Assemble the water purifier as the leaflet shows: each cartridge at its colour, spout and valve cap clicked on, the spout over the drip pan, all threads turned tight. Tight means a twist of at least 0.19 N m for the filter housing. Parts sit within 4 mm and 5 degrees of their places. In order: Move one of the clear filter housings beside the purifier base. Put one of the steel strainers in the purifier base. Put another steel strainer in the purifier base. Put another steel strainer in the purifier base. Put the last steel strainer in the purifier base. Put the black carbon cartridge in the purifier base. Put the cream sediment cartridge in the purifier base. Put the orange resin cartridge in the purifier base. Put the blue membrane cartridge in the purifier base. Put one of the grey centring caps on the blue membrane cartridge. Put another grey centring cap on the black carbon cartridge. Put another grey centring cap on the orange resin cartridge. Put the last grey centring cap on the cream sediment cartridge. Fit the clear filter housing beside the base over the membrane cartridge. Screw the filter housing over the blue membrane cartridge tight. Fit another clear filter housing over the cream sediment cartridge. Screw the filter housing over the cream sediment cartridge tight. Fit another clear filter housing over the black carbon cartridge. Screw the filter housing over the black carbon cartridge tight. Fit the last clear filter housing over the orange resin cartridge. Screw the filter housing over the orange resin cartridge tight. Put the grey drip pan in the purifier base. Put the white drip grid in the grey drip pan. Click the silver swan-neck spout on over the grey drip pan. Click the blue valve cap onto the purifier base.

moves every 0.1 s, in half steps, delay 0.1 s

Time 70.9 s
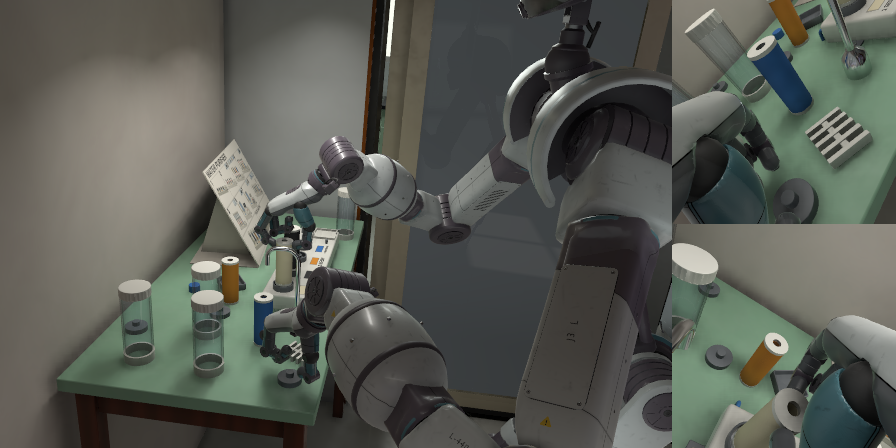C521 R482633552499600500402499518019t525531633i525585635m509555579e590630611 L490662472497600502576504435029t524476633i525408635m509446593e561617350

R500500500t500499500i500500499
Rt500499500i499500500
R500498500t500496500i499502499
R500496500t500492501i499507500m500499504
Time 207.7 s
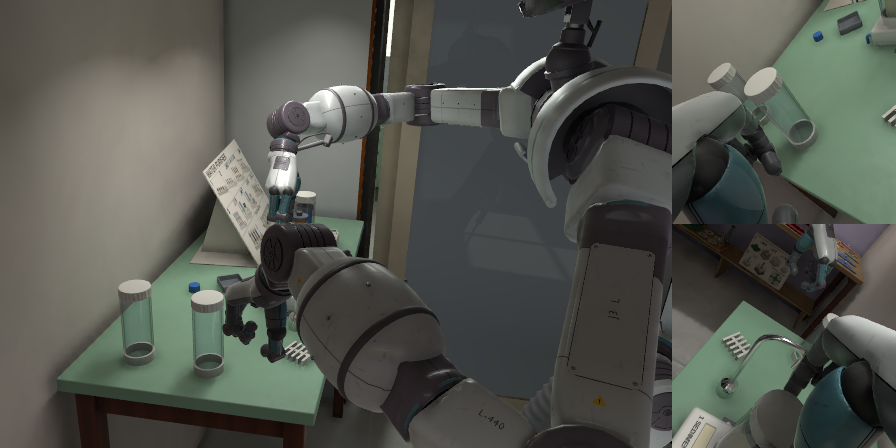C521 R481619551501600499498499400039t521517653i521598654m509555592e568558641 L478635446500600500574500433018t524469633i525414636m509446593e563600337

hold
hold
hold
R500502500
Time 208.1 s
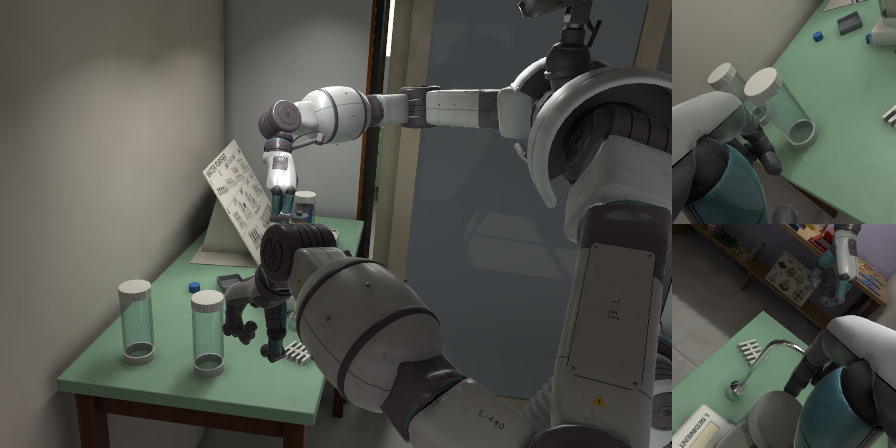C521 R482619551501600499502499400039t521517653i521598654m509555592e567558641 L478634446500600500574500433018t524469633i525414636m509446593e563600337

R500502503
hold
hold
hold
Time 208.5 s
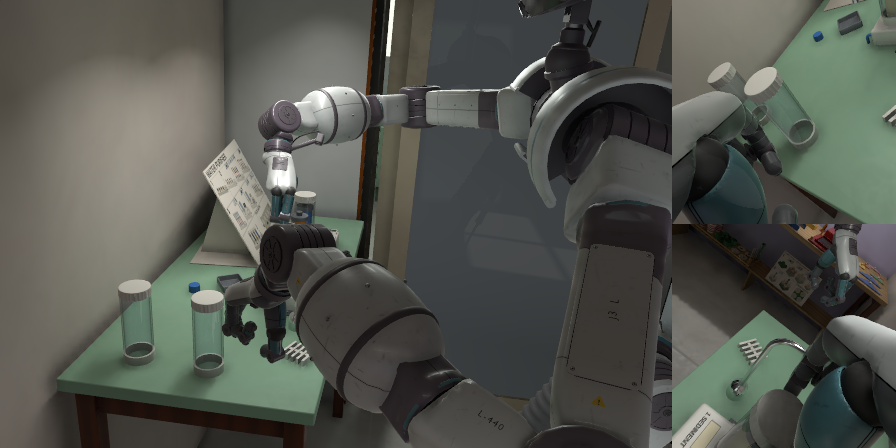C521 R482619551501600499502499400039t521517653i521598654m509555592e568558641 L478635445500600500574500433018t524469633i525414636m509446593e563600337

hold
R500500500501504498500t500502500i500498500
R500500500501508498500t500505500i500495500
R500500500500516500500
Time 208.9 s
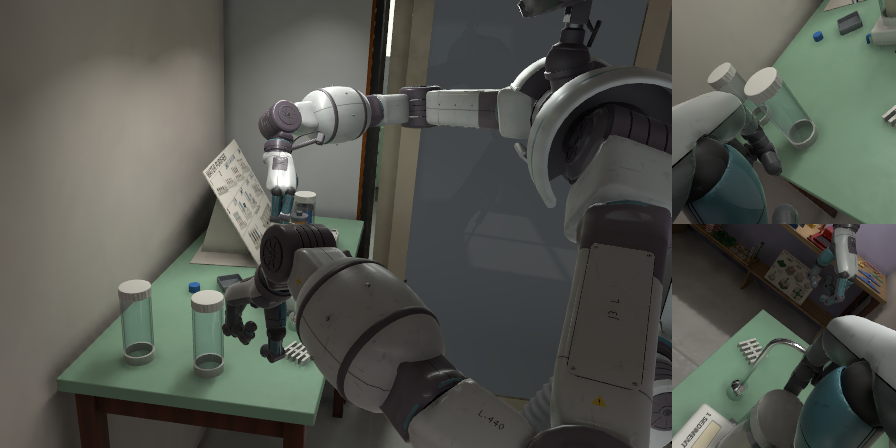C521 R482619551502600500499500400037t521519653i521597654m509555592e568558641 L478635445500600500574500433018t524469633i525414636m509446593e563600337

R500500500500526500500t500504500i500501500
R502500501500548500500t501504500i501495500
R502500501500568500500t501515498i502484498m500500497e553482528
R503500500499576502500t503526495i504473495m500499496
